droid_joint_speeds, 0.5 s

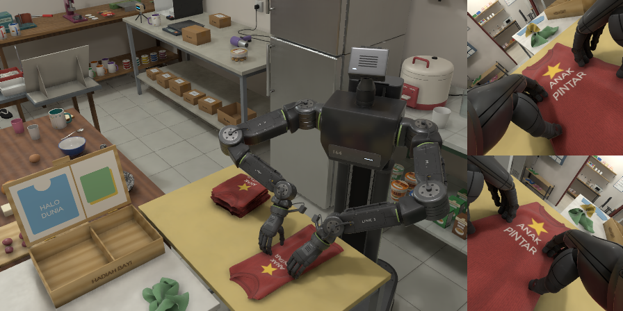R joints 77 50 -105 121 28 -71 109, 490 -154 21, 7 16 -98, 96 -29 3, 52, tips 12 7 104, 18 71 105, 3 72 105, -11 72 102, -23 74 91. L joints 82 21 -107 91 54 -38 60, 539 -48 20, -7 -16 -98, -84 54 -2, 53, tips 13 -6 104, 18 -72 105, 3 -72 105, -11 -73 102, -23 -74 92. Torso joints 679. Base. Camera 1569 319 1138, -74 -42 -53, -48 88 -4

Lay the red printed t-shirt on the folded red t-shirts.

[-0.01, -0.01, -0.03, -0.03, -0.03, 0.02, 0.02, 0.35, 0.000, 0.000, 0.000, 0.000, 0.000, 0.000, 0.000, 0.000, 0.000, 0.000, 0.000, 0.000, 0.000, 0.000, 0.000, -0.02, -0.01, -0.01, -0.03, -0.01, 0.02, 0.00, 0.35, 0.000, 0.000, 0.000, 0.000, 0.000, 0.000, 0.000, 0.000, 0.000, 0.000, 0.000, 0.000, 0.000, 0.000, 0.000, 0.001, 0.000, 0.000, 0.000]
